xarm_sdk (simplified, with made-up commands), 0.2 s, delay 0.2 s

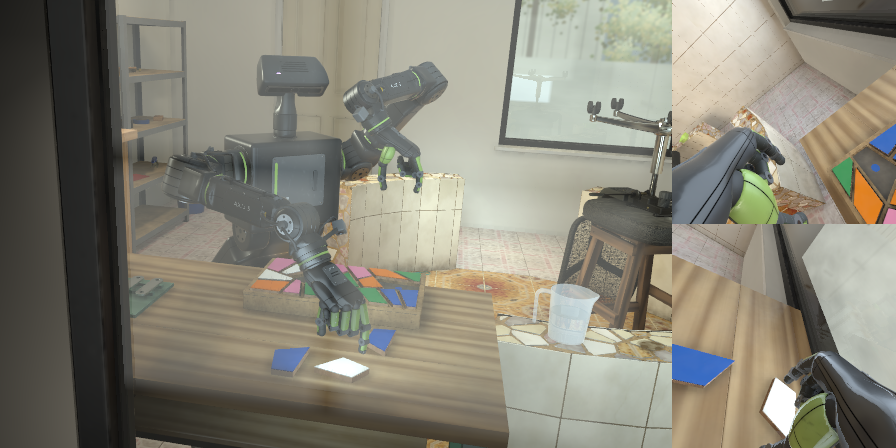R 676 -261 53, -1 0 -100, 96 27 -1, 53, tips 15 0 125, 16 93 126, 7 44 74, -10 40 66, -21 39 59. L 416 79 244, 1 1 -100, -74 -67 -1, 40, tips 15 -9 124, 15 -84 125, 6 -43 74, -10 -40 66, -21 -40 59. Base. Camera 1501 -879 559, -78 56 -28, 57 82 5
right.set_servo_cartesian([675.9, -261.3, 53.0, -179.3, -0.5, 105.7])
right.set_gripper_position(471)
right.move_thumb(15.3, 0.3, 124.6)
right.move_index(15.6, 93.0, 125.7)
right.move_middle(6.5, 43.9, 74.5)
right.move_ring(-9.6, 40.3, 65.7)
right.move_little(-21.3, 38.7, 59.2)
left.set_servo_cartesian([416.0, 79.4, 244.1, -179.2, 0.0, -47.8])
left.set_gripper_position(355)
left.move_thumb(14.9, -8.8, 124.3)
left.move_index(14.7, -84.5, 125.5)
left.move_middle(6.0, -43.4, 74.1)
left.move_ring(-9.6, -40.3, 65.7)
left.move_little(-21.4, -39.5, 59.3)
base.move(0.0, 0.0, 0.0)

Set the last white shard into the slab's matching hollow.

right.set_servo_cartesian([705.2, -273.5, 29.8, -179.5, 0.2, 96.8])
right.set_gripper_position(467)
right.move_thumb(15.3, 0.0, 124.5)
right.move_index(15.8, 93.3, 125.1)
right.move_middle(6.5, 44.0, 74.5)
right.move_ring(-9.7, 40.3, 65.6)
right.move_little(-21.1, 38.7, 59.3)
left.set_servo_cartesian([415.8, 79.3, 244.0, -179.2, 0.0, -47.8])
left.set_gripper_position(360)
left.move_thumb(14.9, -8.3, 124.3)
left.move_index(14.7, -84.7, 125.5)
left.move_middle(6.0, -43.4, 74.2)
left.move_ring(-9.7, -40.9, 64.9)
left.move_little(-21.3, -39.4, 58.9)
base.move(-0.1, 0.0, 0.0)
